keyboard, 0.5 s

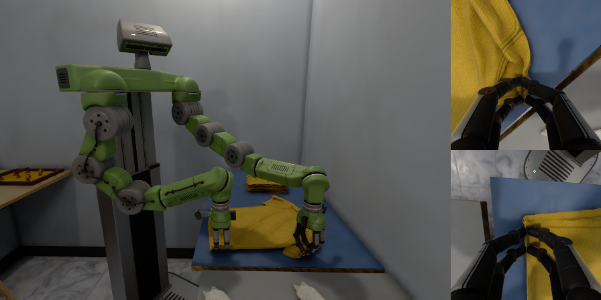R -19 533 715, 1 100 -1, -5 1 100, 0, tips 18 -4 146, 18 10 146, -18 9 147, -18 -6 147. L 285 527 690, 0 100 -1, 62 0 -78, 0, tips 19 -3 143, 18 -11 146, -18 -11 147, -18 5 147. Base. Camera 563, 0 24 97, 100 1 0

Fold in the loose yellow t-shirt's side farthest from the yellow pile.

R> a1 r22 w18 k2 L> a2 r38 w28 k2 e13 j1
